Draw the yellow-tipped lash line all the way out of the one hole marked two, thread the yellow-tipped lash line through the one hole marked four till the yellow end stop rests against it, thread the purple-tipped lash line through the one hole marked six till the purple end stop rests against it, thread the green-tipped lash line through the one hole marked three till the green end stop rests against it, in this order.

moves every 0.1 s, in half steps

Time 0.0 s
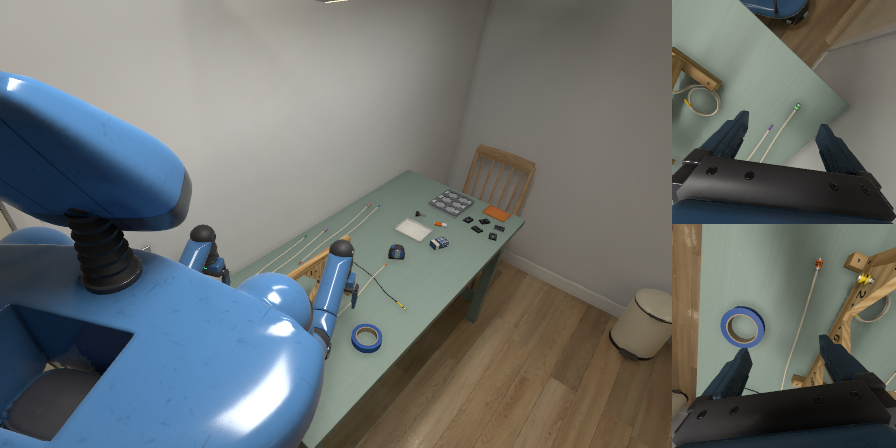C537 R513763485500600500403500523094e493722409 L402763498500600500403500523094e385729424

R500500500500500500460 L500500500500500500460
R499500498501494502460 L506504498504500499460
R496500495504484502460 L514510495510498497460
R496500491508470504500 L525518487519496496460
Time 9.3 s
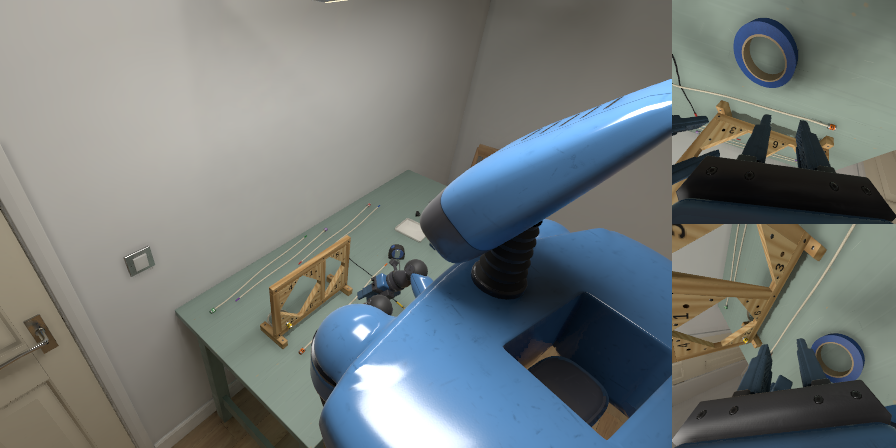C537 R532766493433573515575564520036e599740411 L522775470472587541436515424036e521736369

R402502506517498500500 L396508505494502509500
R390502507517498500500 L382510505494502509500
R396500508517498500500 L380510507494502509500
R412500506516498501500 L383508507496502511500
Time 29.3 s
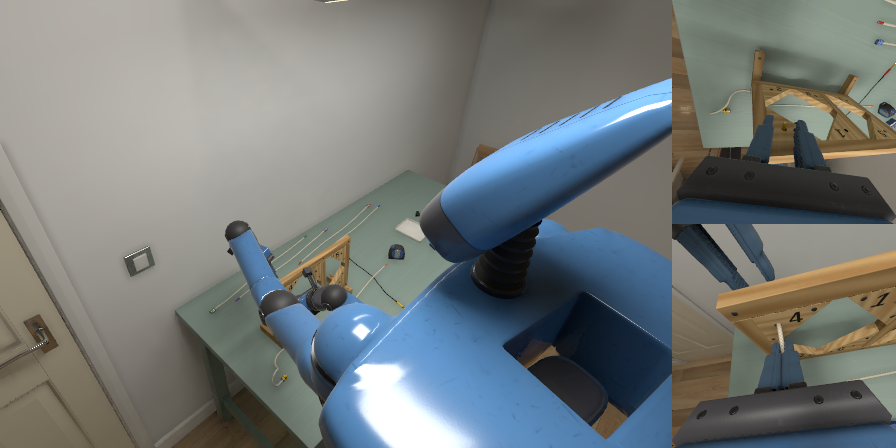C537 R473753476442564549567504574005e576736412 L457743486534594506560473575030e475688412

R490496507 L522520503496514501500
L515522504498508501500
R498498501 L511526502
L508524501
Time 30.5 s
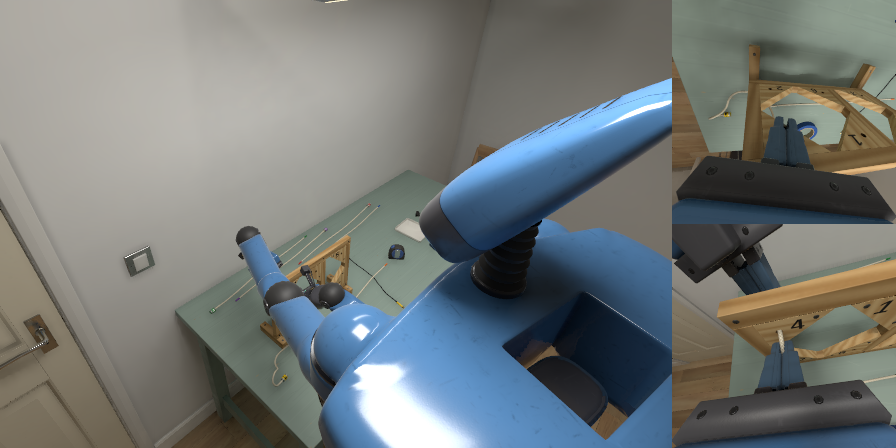C537 R471753477442564549567504574005e575735413 L461751487534594502565475571005e477685415

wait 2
R500500500500498500525 L500500500500500500505
hold
R500498500500500500500
hold
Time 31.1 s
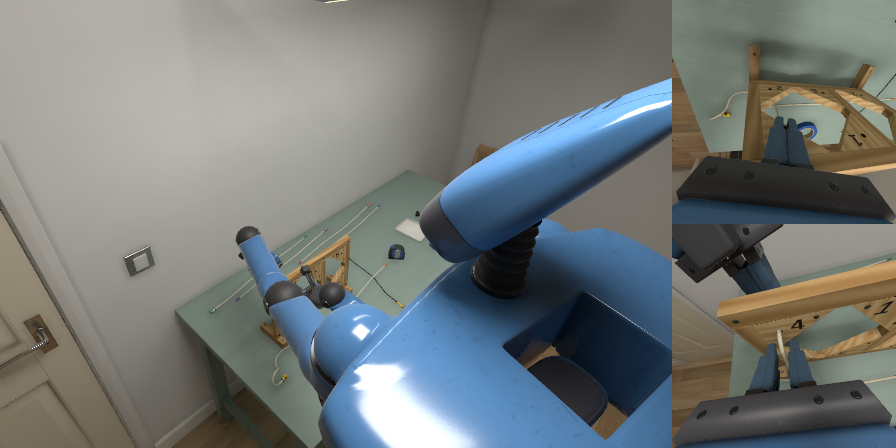C537 R471753477441564549567504574025e575735413 L461751487534594502565475571005e477685415

hold
hold
R503496498 L495498504503500500500
R507488492 L486496508507498502500
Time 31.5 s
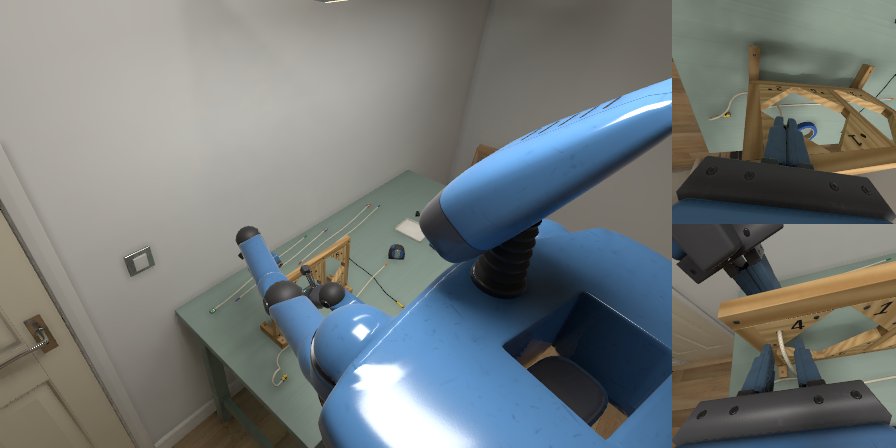C537 R472753477441564549567504574030e575735413 L461751487534594502565475571005e476685415

R515478486 L471492514510496507500
R523466481 L453490517516496511500
R527458475 L440488510515494514500
R528458474 L431490491512490516500
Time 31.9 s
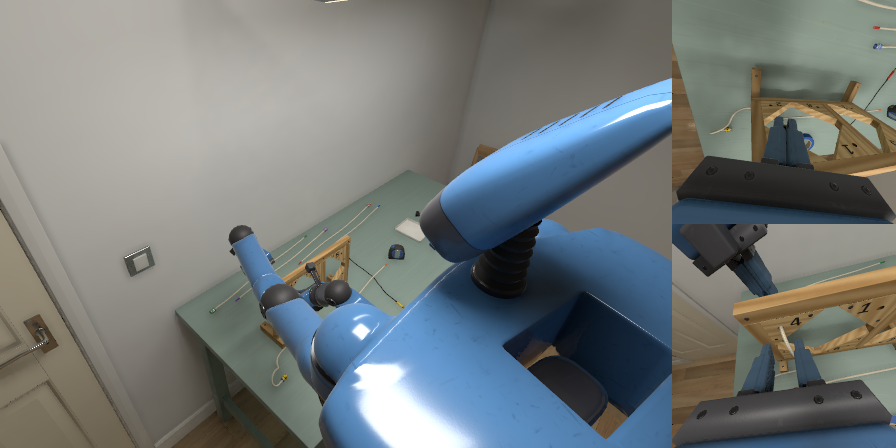C537 R475747474441564549567504574030e578736411 L453749490528595511565472571005e474687412

R524462479 L421492471508486517500
R516474485 L411494451504482515500
R508486491 L407496442502482513500
R502494496 L407496439501482514500
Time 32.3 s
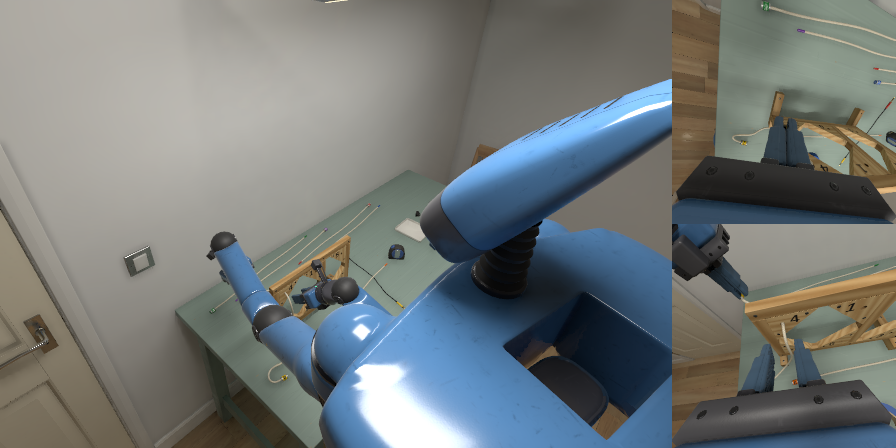C537 R480740470441564549567504574030e579737410 L433747481513597519559477577005e470697404

L406494438501480514500
L406494438502480513500
L407494439504480515500
L407494439504480515500
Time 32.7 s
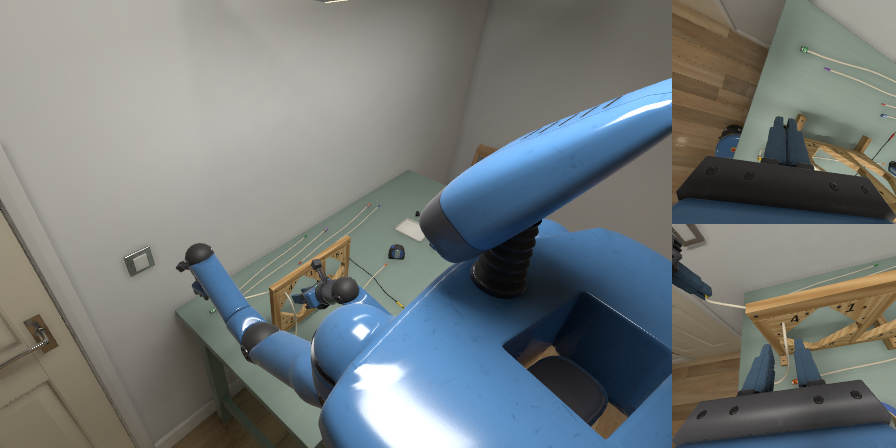C537 R480740470441564549567504574030e579737410 L412746467500598522549481585005e464703395

L407492439504480515500
L407494439505480514500
L407496439506480515500
L406494438506482515500
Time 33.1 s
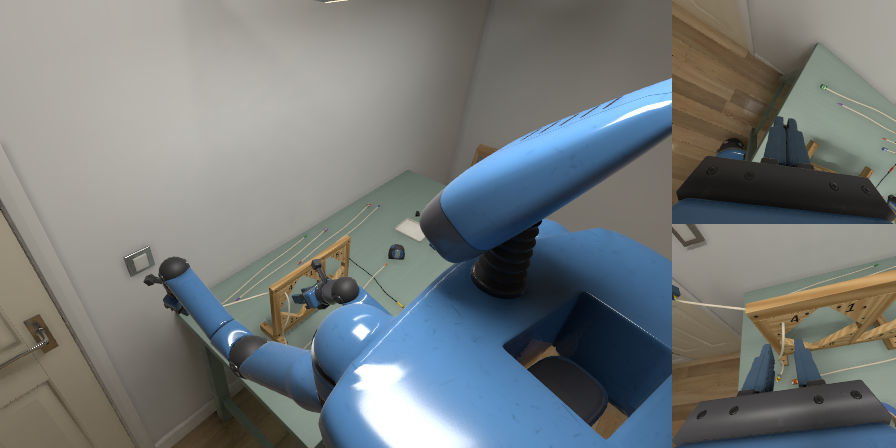C537 R480740470441564549567504574030e579737410 L394745455488596524538482591005e459705387

L407492439506482515500
L406492438508480514500
L406492438508480514500
L407492439508482514500
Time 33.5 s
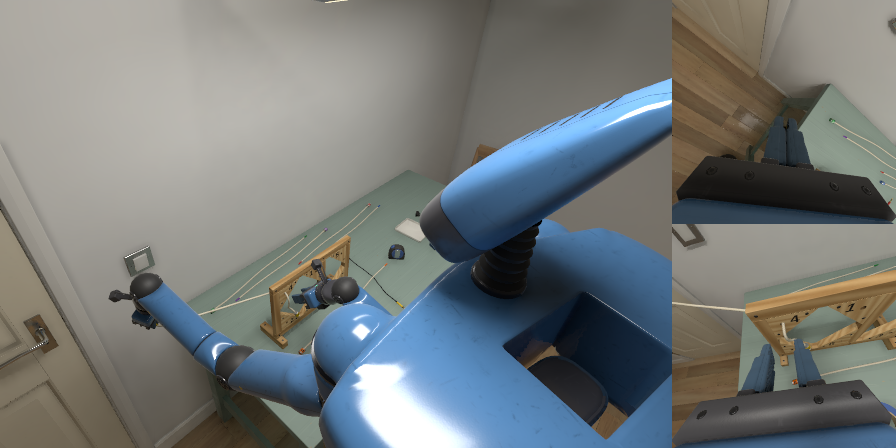C537 R480740470441564549567504574030e579737410 L371743440473592527525480595005e453704380

L411494441510482513500
L417494445510484513500
L432494456507488510500
L452496469505492506500
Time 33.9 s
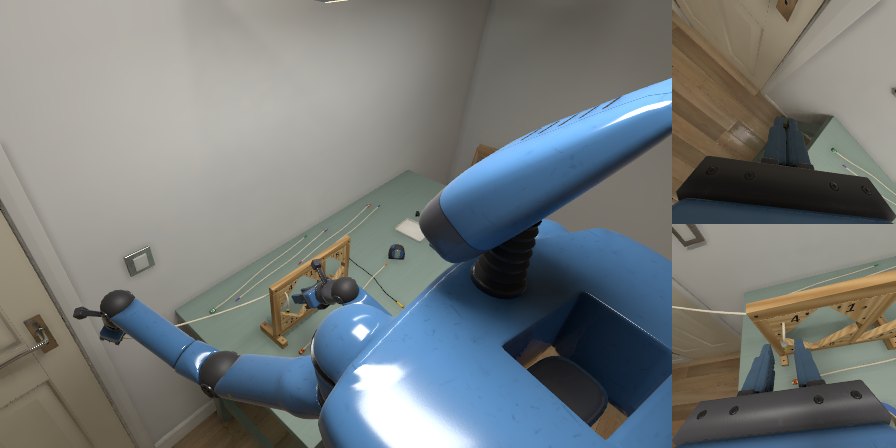C537 R480740469441564549567504574030e579737410 L353742428462588529516475596005e446700374

L467496479504494505500
L475496483502496503500
L478498487501498502500
L478498487501498502500
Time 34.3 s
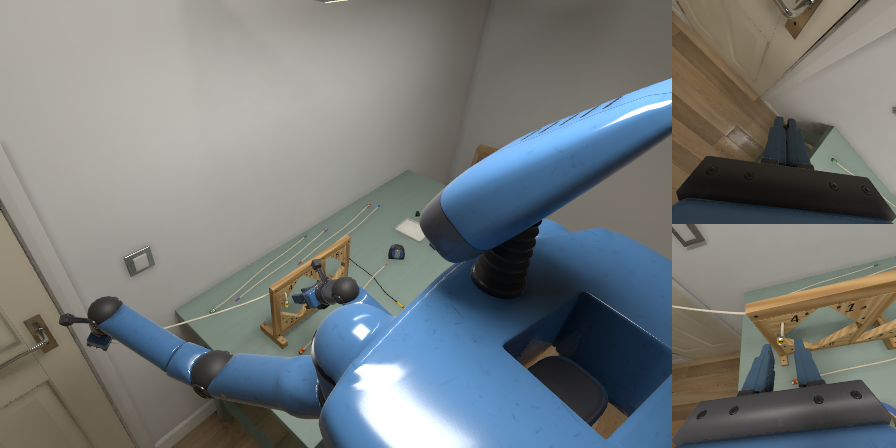C537 R480740470441564549567504574030e579737410 L347742424459586530514474596005e443697373

L476496485
L476498485
L479498488
L480498490
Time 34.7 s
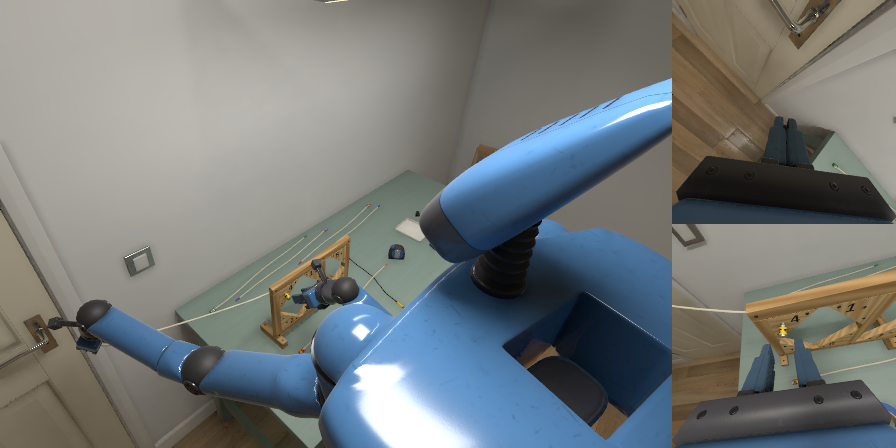C537 R480740469441564549567504574030e579737410 L342742421459586530513473596005e440692372

L487498492
L494498495
hold
hold
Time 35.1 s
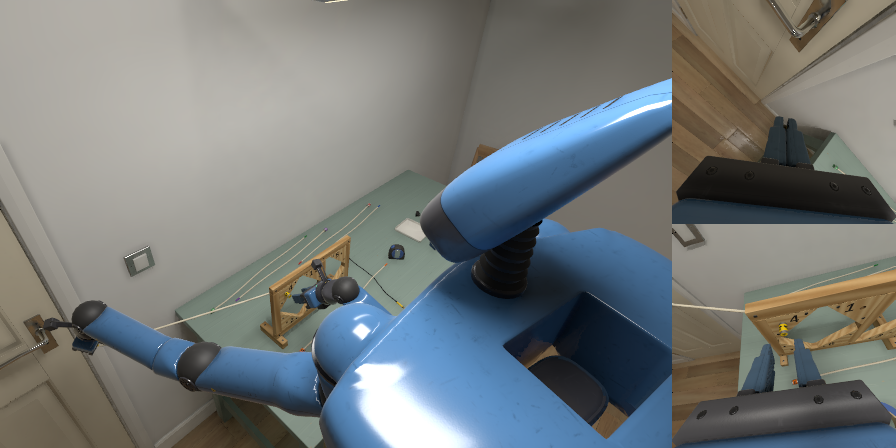C537 R480740470441564549567504574030e579737410 L341741421459586530513473595005e438689372

hold
hold
hold
R499498498
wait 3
L505506504500502503490
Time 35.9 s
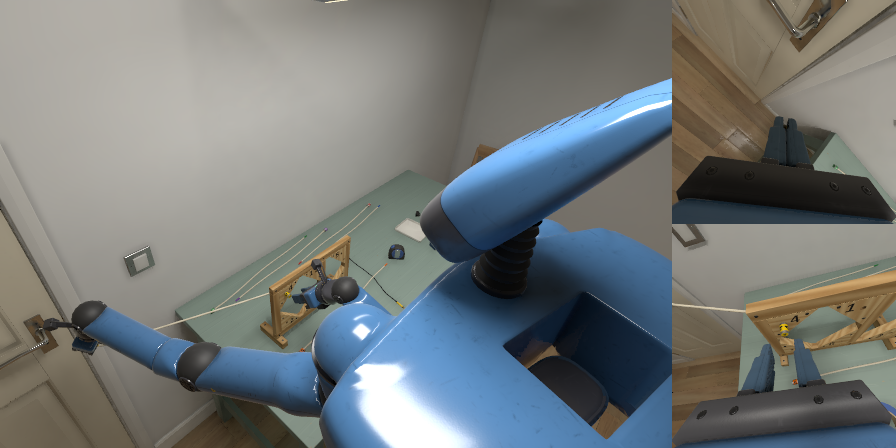C537 R480740469441564549567504574030e579737410 L341741421459586530513473595005e438689372

L520514513498504504500
L539526526496506505500
R500500500 L559536539496508505500
L573544548496512505500
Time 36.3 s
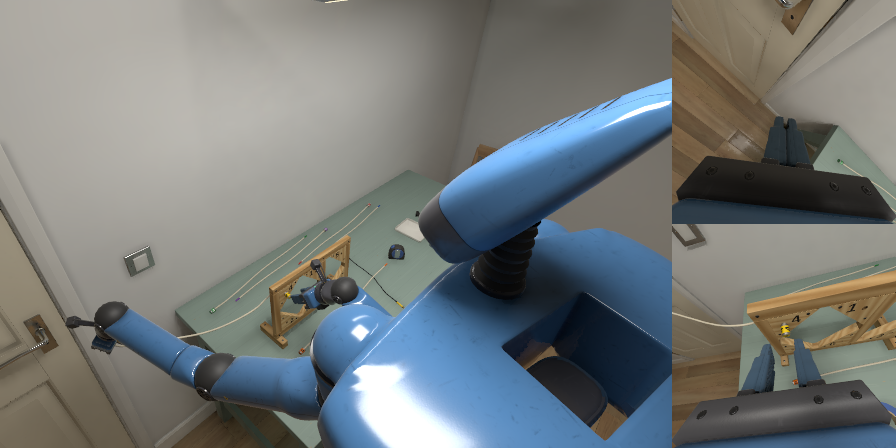C537 R480740469441564549567504574030e579737410 L350748427457585530519476595005e445700373

L579548553495514506500
L581548555495514506500
L579550553495512506500
L578550552495512506500
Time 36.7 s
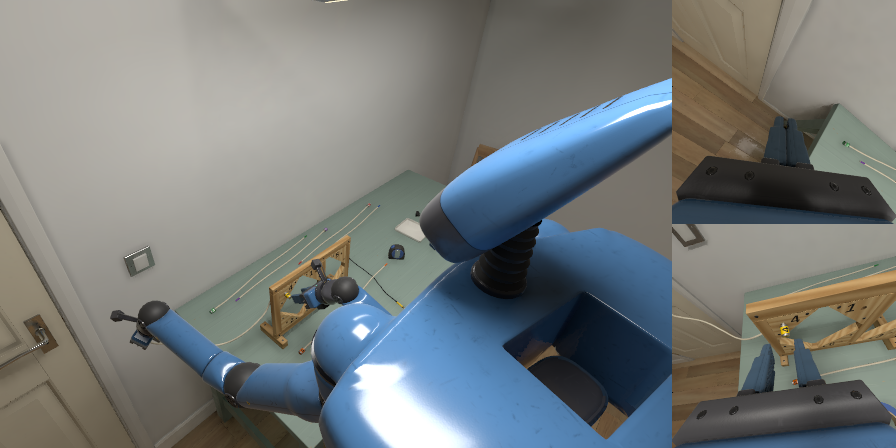C537 R480740469441564549567504574030e579737410 L366757438456585531529481594005e458712376

L580550550495512506500
L578548552495514506500
L579548553495514506500
L579548553495512506500
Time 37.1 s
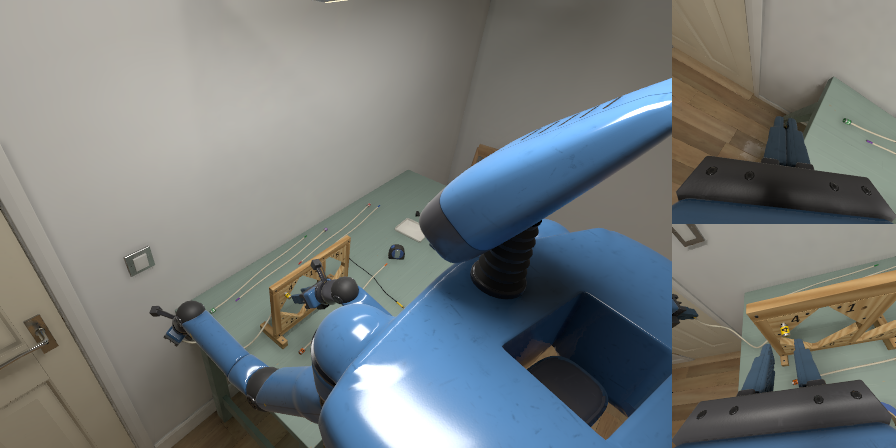C537 R480740469441564549567504574030e579737410 L385770451455584532540487591005e470720378

L579550553496512505500
L580550550495514506500
L580550550495514506500
L578548552495512506500
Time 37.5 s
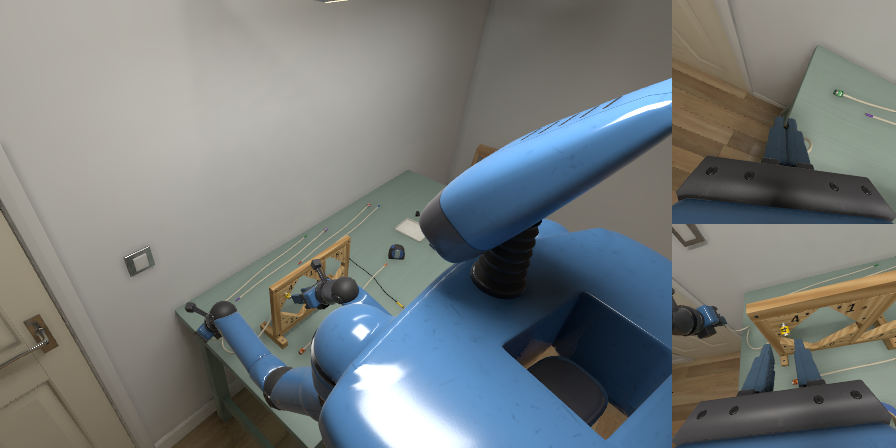C537 R480740469441564549567504574030e579737410 L403781462454583533549493587005e479723381

L578548552495512506500
L573548548495512506500
L565546541496510505500
L548540531498508504500
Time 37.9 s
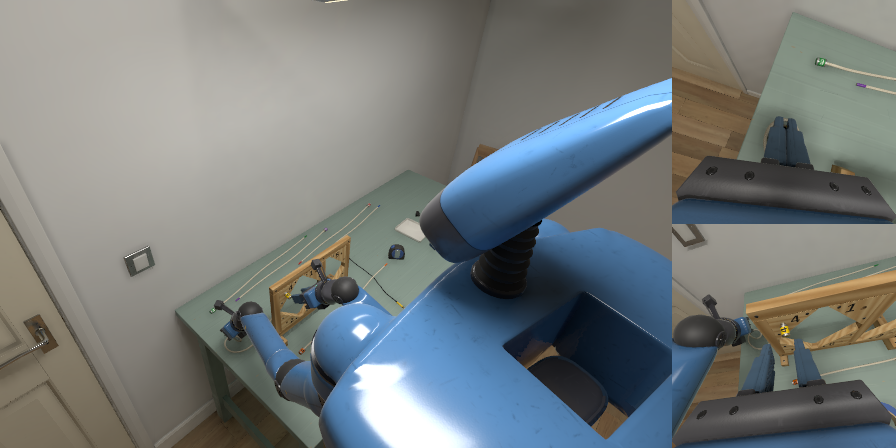C537 R480740469441564549567504574030e579737410 L418792472453582533556499583005e485723386

L534536522497506502500
L520536513
L509538506
L504534502
